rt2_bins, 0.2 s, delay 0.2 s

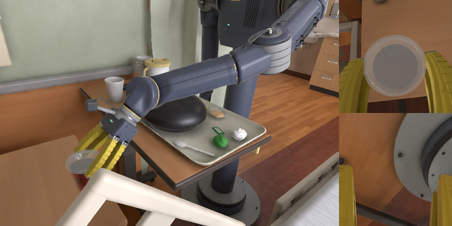R 42 -257 269, 12 0 -99, -32 95 -4, 110. L 910 117 875, 72 -10 -69, -14 -99 0, 81. Camera 1066 580 1257, -61 -65 -45, -74 67 4

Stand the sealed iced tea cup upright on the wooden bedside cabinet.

0 128 128 128 128 128 128 0 128 128 118 128 128 128 74
